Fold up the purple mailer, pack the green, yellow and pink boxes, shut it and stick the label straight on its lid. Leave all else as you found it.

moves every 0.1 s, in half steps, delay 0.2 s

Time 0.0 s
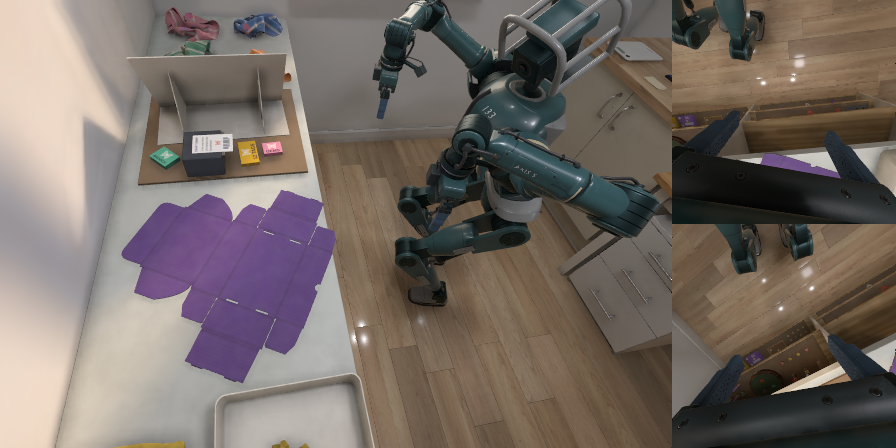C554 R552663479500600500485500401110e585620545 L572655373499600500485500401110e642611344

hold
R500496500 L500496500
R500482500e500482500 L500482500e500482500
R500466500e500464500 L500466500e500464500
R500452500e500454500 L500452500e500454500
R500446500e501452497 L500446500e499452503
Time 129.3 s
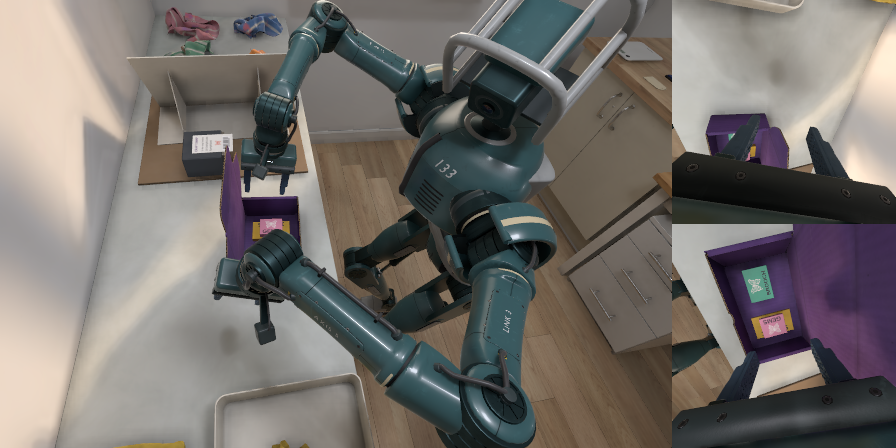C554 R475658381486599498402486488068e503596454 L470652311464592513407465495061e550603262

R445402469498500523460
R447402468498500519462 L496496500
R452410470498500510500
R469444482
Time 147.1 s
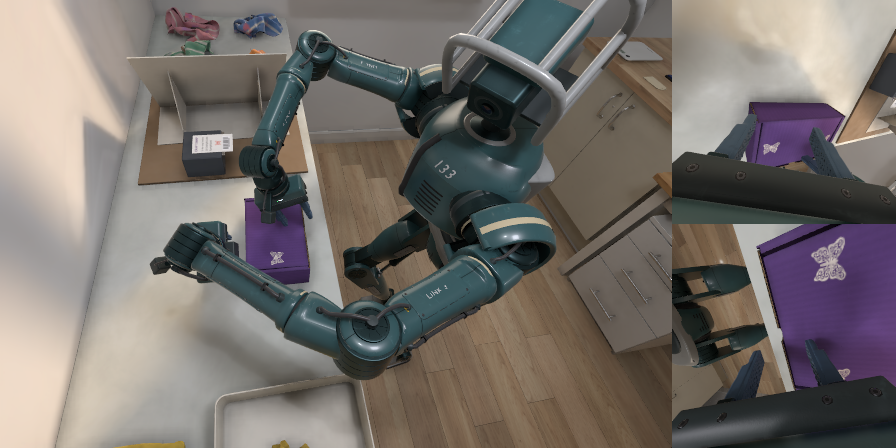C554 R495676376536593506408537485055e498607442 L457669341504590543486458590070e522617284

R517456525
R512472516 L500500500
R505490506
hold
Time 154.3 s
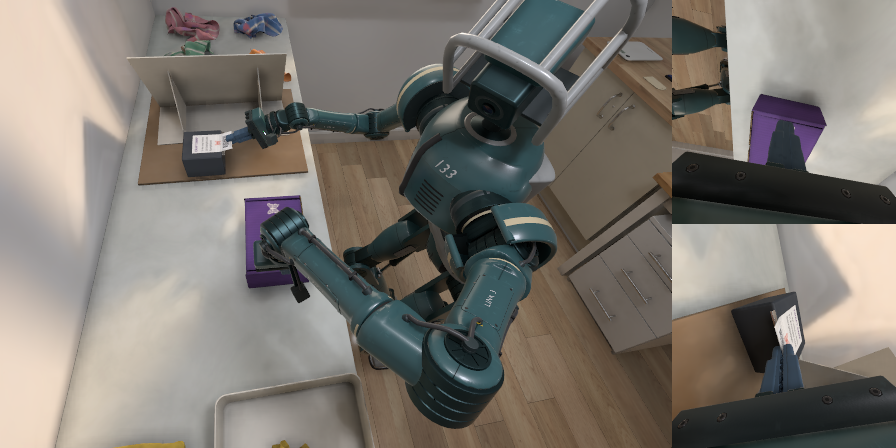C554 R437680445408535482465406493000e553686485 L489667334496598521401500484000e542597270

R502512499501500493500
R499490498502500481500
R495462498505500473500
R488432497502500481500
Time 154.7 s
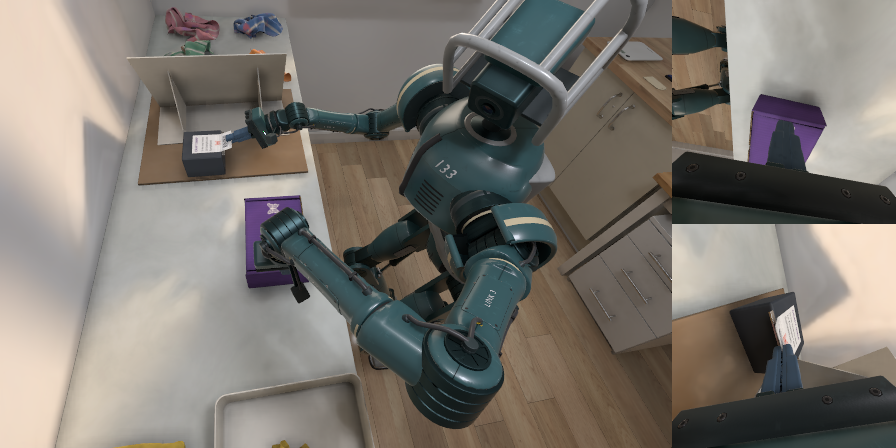C554 R437680445408535482466406493000e553686484 L489667334496598521401500484000e542598270

R479426494501500493500
R475426494
R481432489
R513450458e465494479
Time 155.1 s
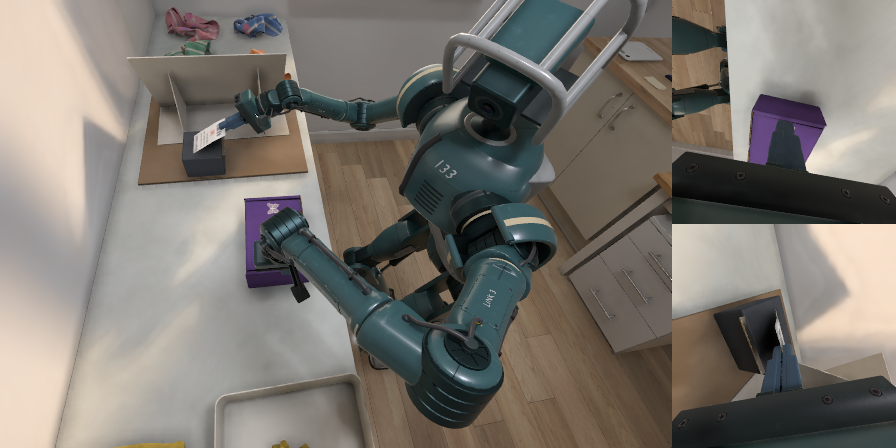C554 R434667445413547483454412491000e541679486 L489667334496598521401500484000e542598270

R547474419499500498500e479516466
R566484402e484522457
R567484401500502500500e479518452
R568488398e472508456
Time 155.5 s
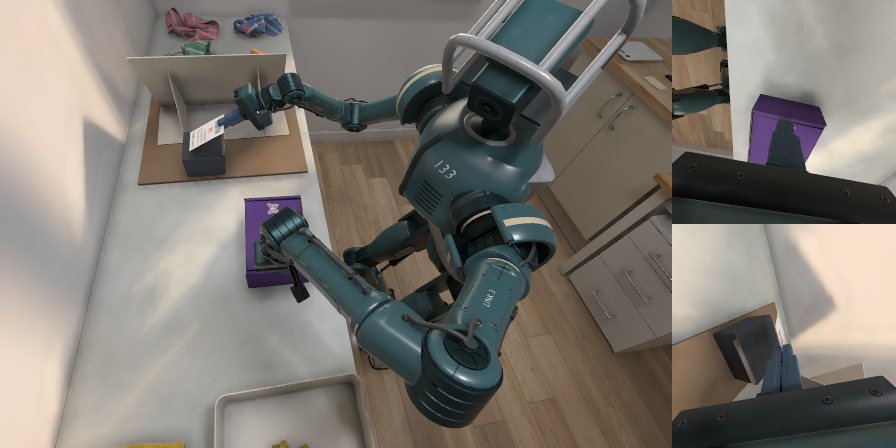C554 R439658433414548483453412491000e533677482 L489667334496598521401500484000e542598270

R567492396501502497500e455466495
R566496402e435416527
R563502410e428394526
R565512409499500498500e423394497
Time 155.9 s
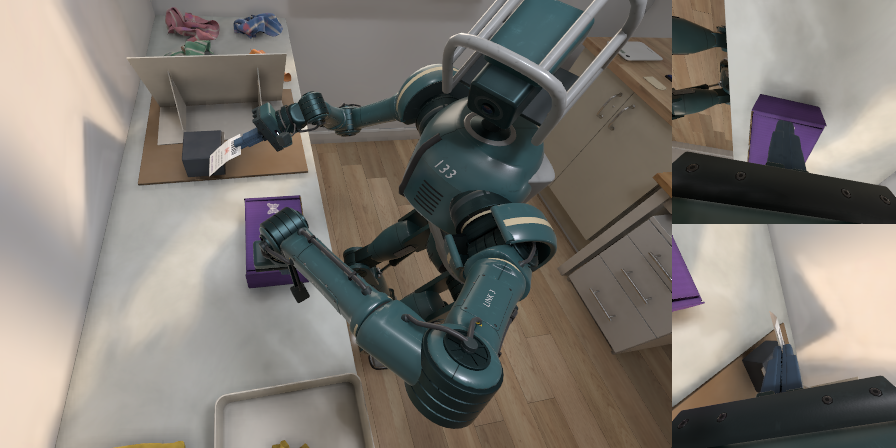C554 R455655412414548484453412491000e527677475 L489667334496598521401500484000e542598270

R566516406499502498500e421406461
R568522402e423422428
R567524401e434444405
R567528401500500496500e447460386
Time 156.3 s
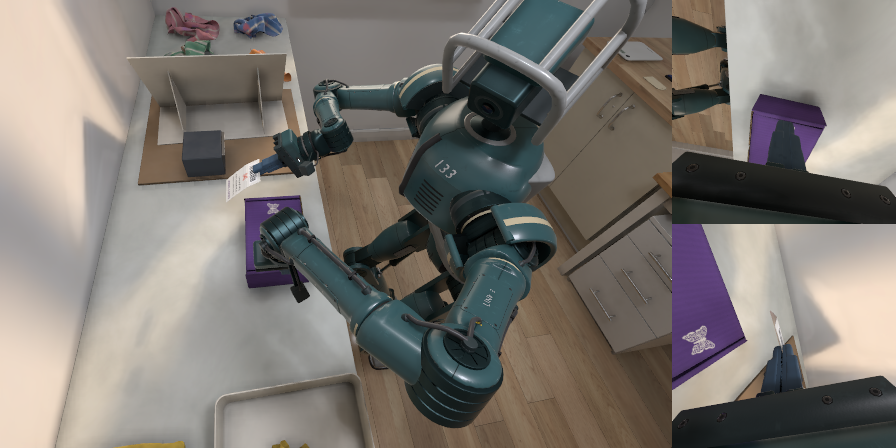C554 R469658393414549486452413492000e511656474 L489667334496598521401500484000e542598270

R565526404e458460381
R546518433499500498500e474466415
R520508473
hold
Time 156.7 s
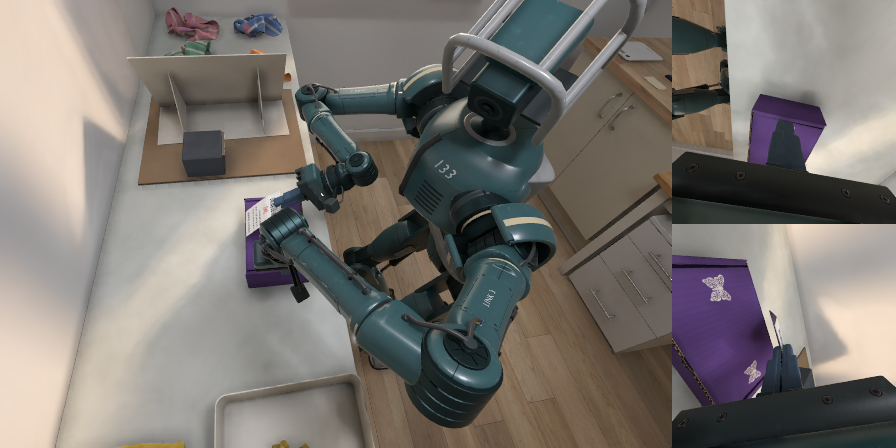C554 R483664373414550486451413492000e499646451 L489667334496598521401500484000e542598270

hold
R496520502501498493500e500490509 L480504536497500499500
R500538504503498488500e497484517 L460506573495498498500
R511548508501498484500e498482510 L452510594492500497500
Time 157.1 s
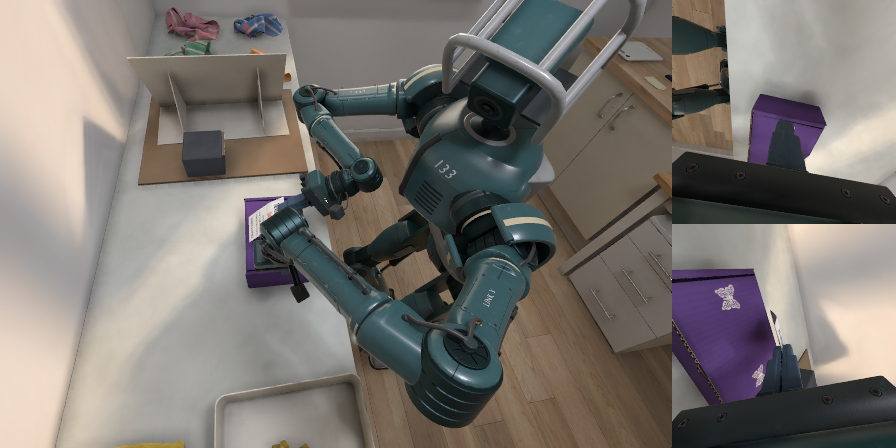C554 R484665372415550486450414492000e498644447 L489667334496598521401500484000e542598270

R528550507501498484500e496480502 L453510592493500499500
R530546503501500488500e495478494 L454516589494500501500
R523540502501500493500e495478489 L453526587494498501500
R514532502e497484488 L456542584493498499500
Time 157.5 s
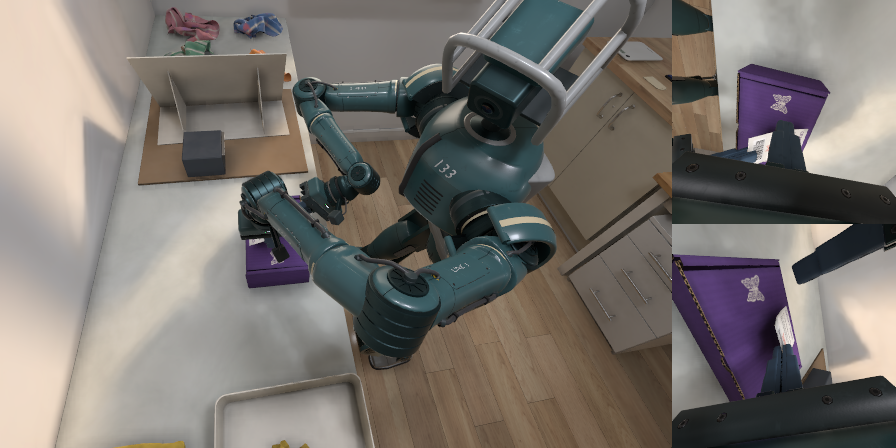C554 R488675373421559486441420490000e497640448 L478669353498599515401500484000e528596286

R509522500e498492492 L463550571493500499500
R504512500 L479536544
L492514515
R502500499501500497500
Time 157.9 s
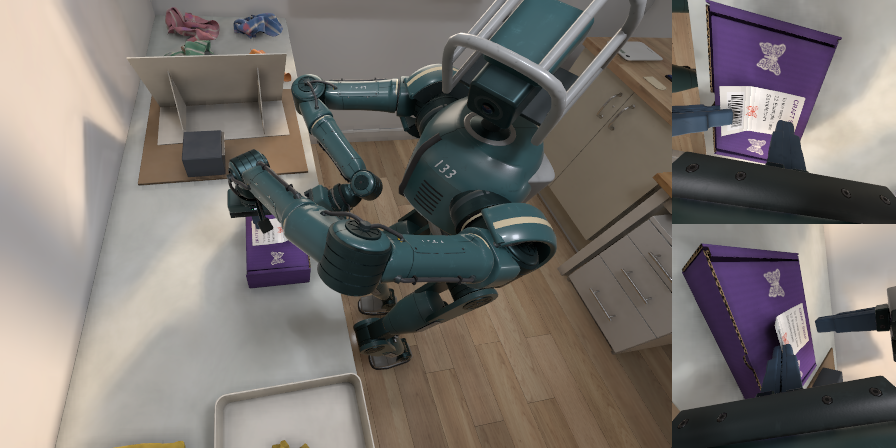C554 R490681373422561486440421490000e497637446 L470677369499599510401501483000e517600306

hold
R500500500500500500500 L499500498
hold
hold
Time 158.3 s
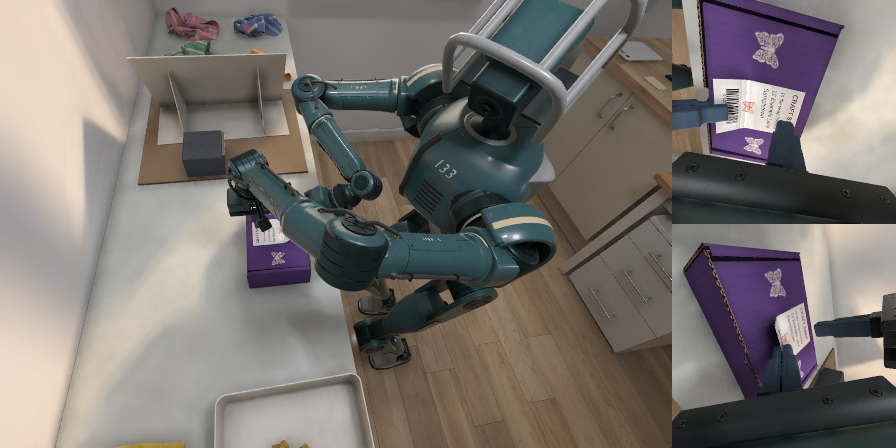C554 R491681373423562486439422489000e497637446 L469678370499599510401500483000e516602309

L503522496
L506544495
L506546495
L502530499e497508504
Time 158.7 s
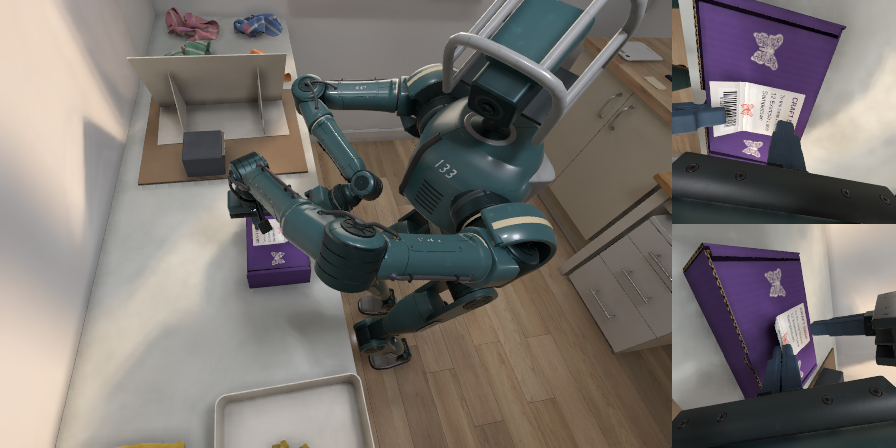C554 R491681373422562486439421489000e497637446 L470681369498599510401500483000e515602308

L500518500
hold
hold
R500500500499500498514
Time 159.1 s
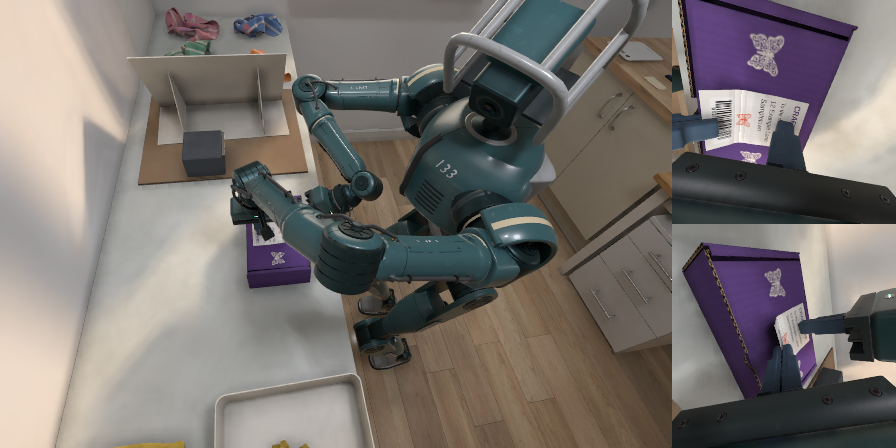C554 R491681373422561487440421489000e497637446 L470685369498599510401500483000e515604308

hold
R498500501
hold
hold
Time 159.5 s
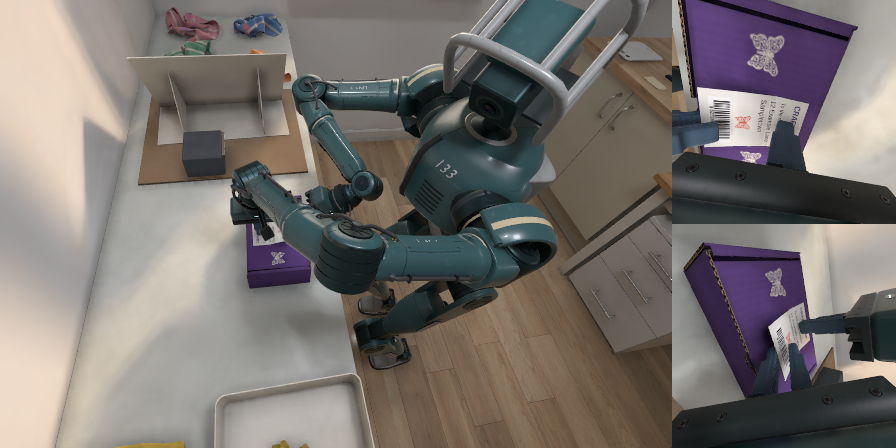C554 R491681373422562487439421489014e497637446 L470685369498599510401500483000e515604308

hold
hold
hold
R503498501
R507494501e497486495
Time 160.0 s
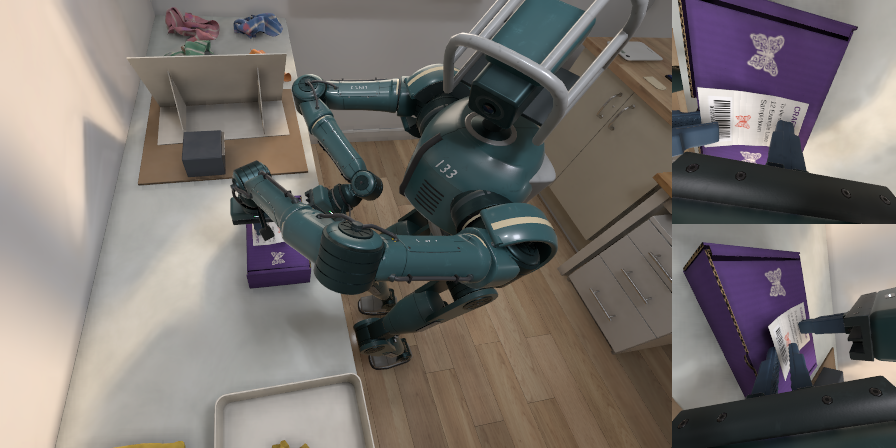C554 R491681374422562487439421489014e497637446 L470685369498599510401500483000e515604308

R516486501e496472487
R526478503e496460478
R525476519502496490500e496444511
R510474548504490471500
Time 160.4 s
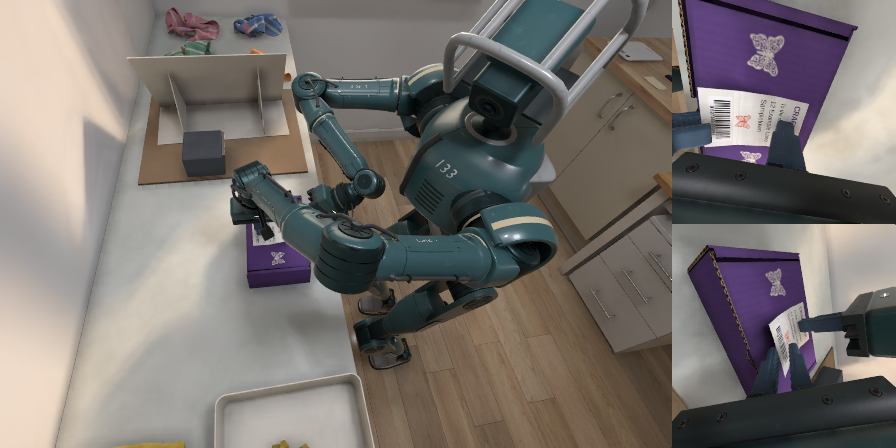C554 R493679374422562487439421489014e496634445 L470685369498599510401500483000e515604308

R488476581508486456500e530466645 L500510500e497508499
R470478608512484452500 L500500500e501496497
R459480622513482454500 L509492500
R446476640513480454500 L536488505
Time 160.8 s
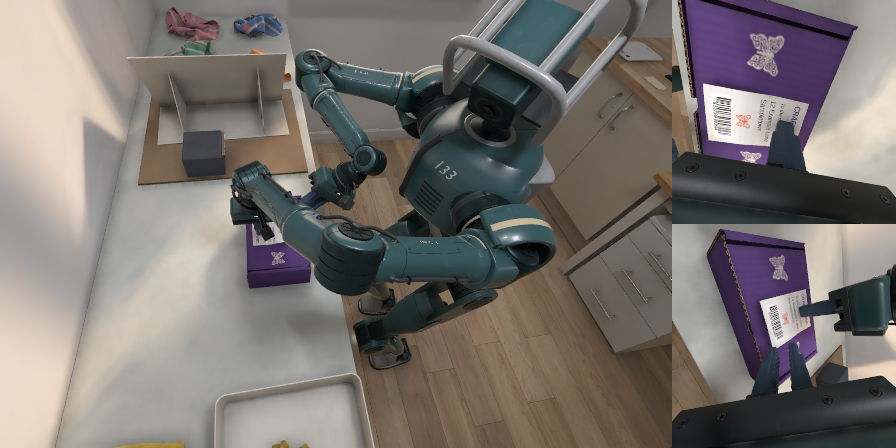C554 R495674383435575485427433483014e498624459 L470685369498599510401500483000e515605308

R437474646512480456500 L558494510
R442476624508482467500 L546512507
R453482592507486479500 L523524502
R473490549506492488500 L506520499
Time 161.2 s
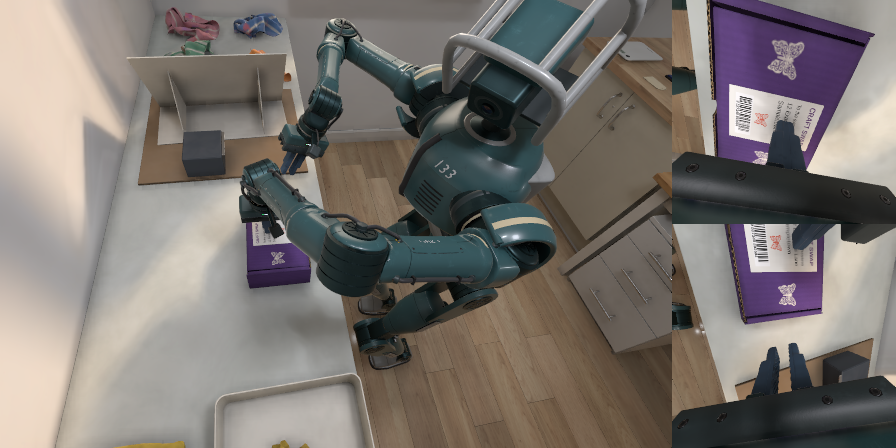C554 R484669411465593487414463467014e517620493 L477683370498599510401500483000e516601306

R491498518
hold
L504510500
L504502500e502494504
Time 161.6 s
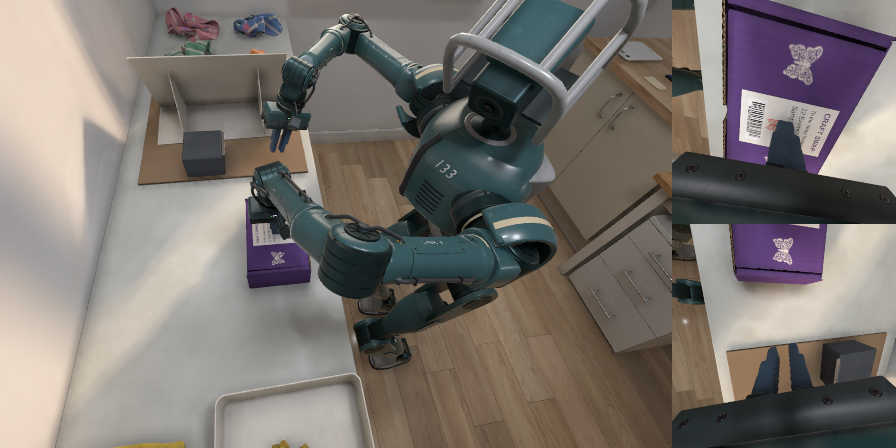C554 R477666424475596488413472460014e523620498 L479685371497599510401499483000e516601306

L512492501
L538488504
L557494508
L546512507
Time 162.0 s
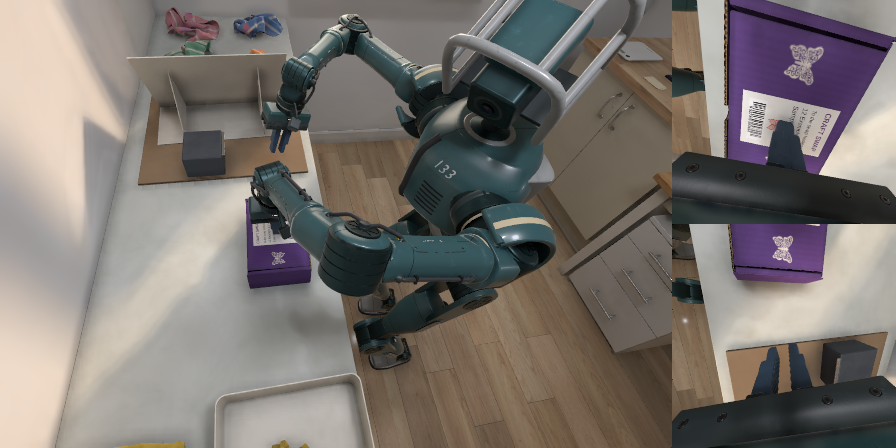C554 R477666424475596488413473460014e523620498 L480684371498599510401500483000e517600306

L521524503
L505520502
hold
hold
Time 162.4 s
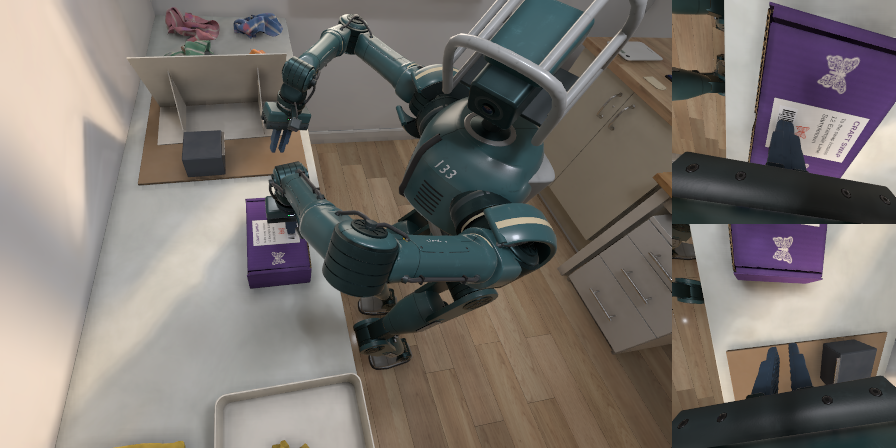C554 R477666424475596488413472460014e523620498 L489685372498599510401499483000e518598305

L503510501
L503500501
L488490499e501496502
L429486490e493512508
L381488484e482534518
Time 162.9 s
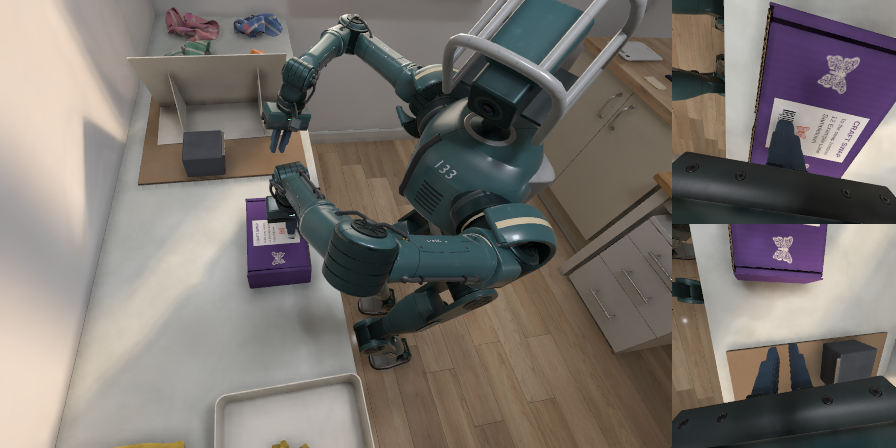C554 R477666423475596488413473460014e523620498 L489685372498599510401499483000e518598305

L407510487
L455524495
L488518497
L496514497
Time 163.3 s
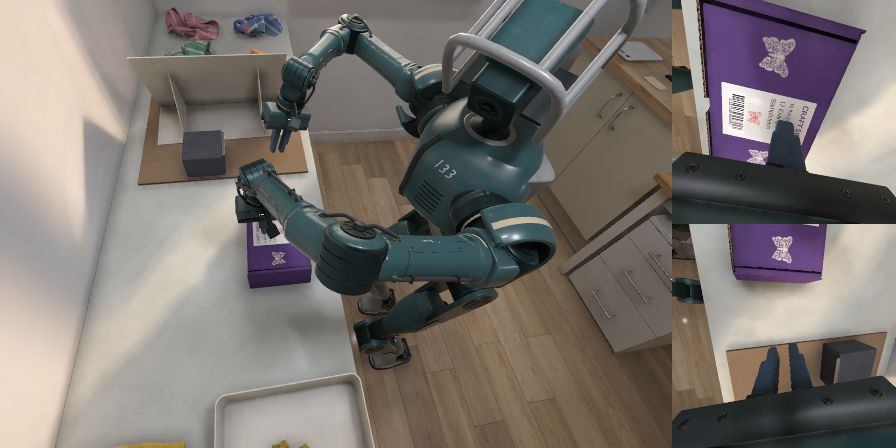C554 R477666423475596488413473460014e523620498 L472684369499599510401501483000e515603308

hold
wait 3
R496502500
R495502498
hold
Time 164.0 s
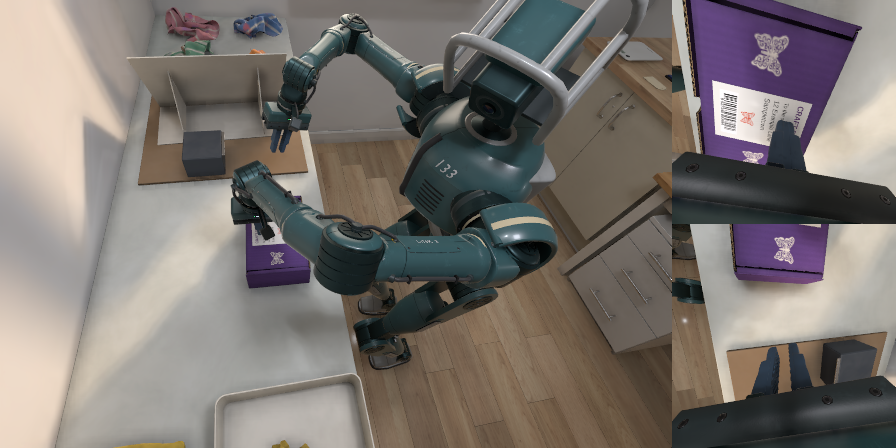C554 R477666424475596488413472460014e523620498 L470685369499599510401500483000e515605308

R497502499
hold
R498502501500500500536 L496514497500500500540
L496502497500500500540
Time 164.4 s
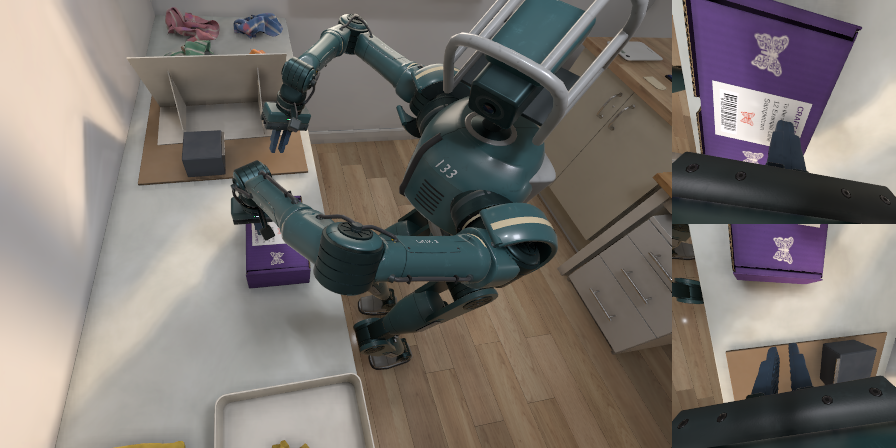C554 R477666423475596488413472460014e522620498 L470685369499599510401500483000e515605308

L499486498500500500540
L502458495503500501538
L509430487505500502500e521458474
L520428468505500502500e529456455
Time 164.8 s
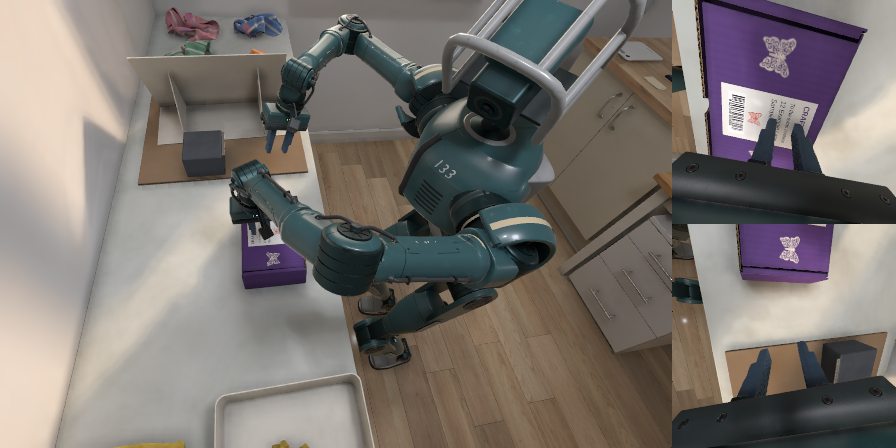C554 R476667423475596488413473460040e522620498 L470683369499599510401500483025e515604308

L534446446507500501500e538466431
L543464433507500501500
L547472426507500501500
L547476426506500499500
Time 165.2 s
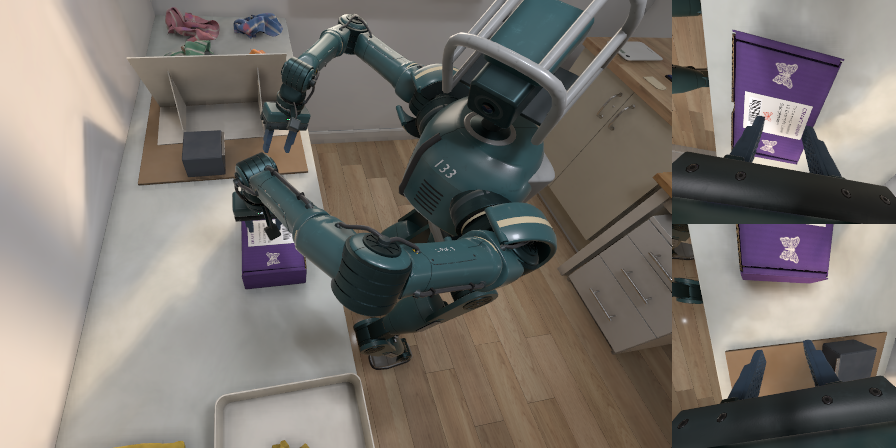C554 R477667424475596488413472460050e523620498 L475670361497599515401500483050e521596298

L547480426506500499500e559496420
L536486445504500500500
L518494473
hold
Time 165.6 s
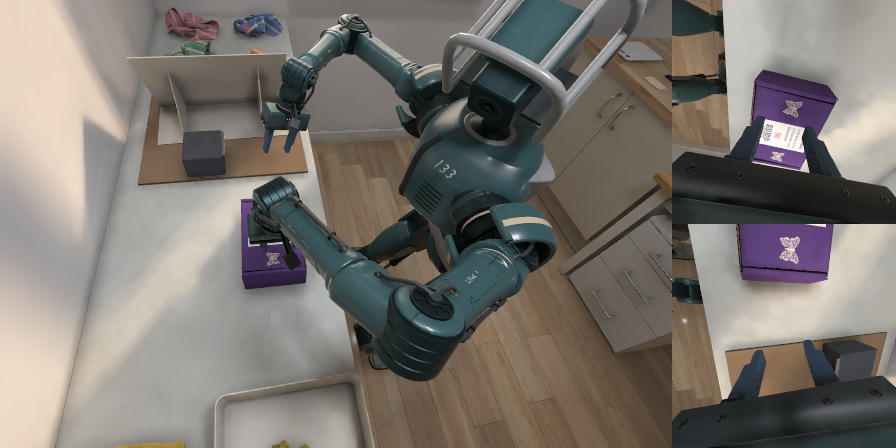C554 R477667423475596488413472460050e523620498 L485665346496598520402500483050e533594280

hold
hold
hold
L500500500
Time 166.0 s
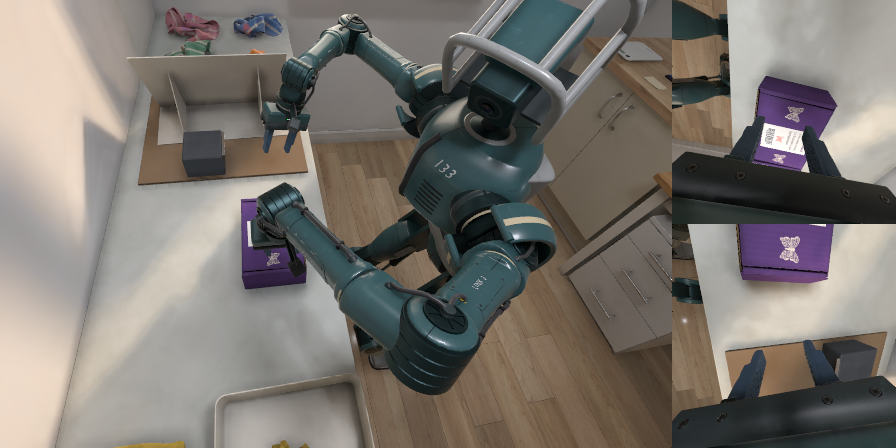C554 R477667423475596488413472460050e523620498 L487664344496598520401500483050e536594277

R502500499
hold
R502498499
hold
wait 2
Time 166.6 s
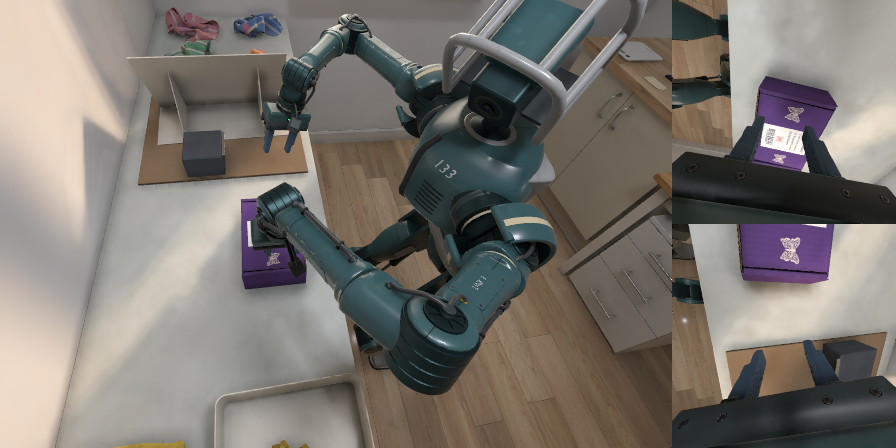C554 R477666423475596488413472460050e522620498 L487664344496598520401500483050e536594277

hold
hold
hold
hold
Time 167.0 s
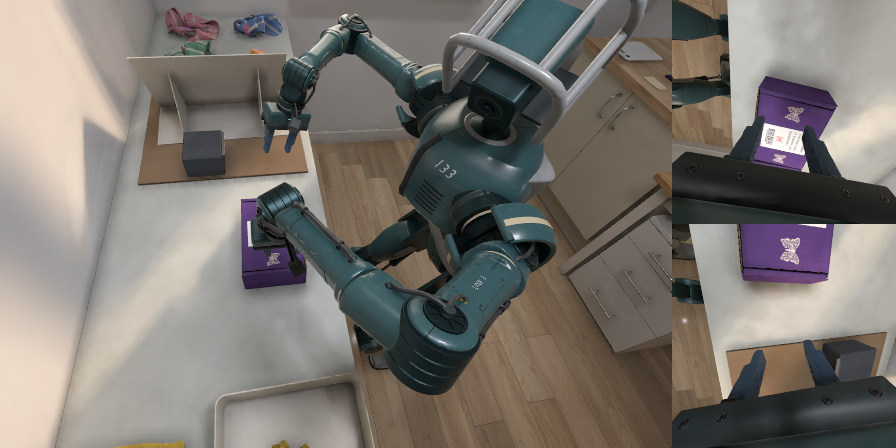C554 R477666423475596488413472460050e522620498 L487664344496598520401500483050e536594277

hold
hold
hold
hold
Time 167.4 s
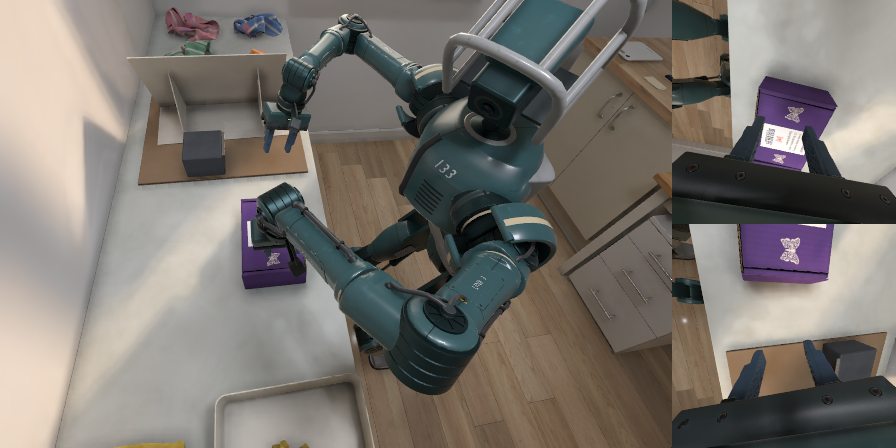C554 R477666423475596488413472460050e522620498 L487664344496598520401500483050e536594277

done
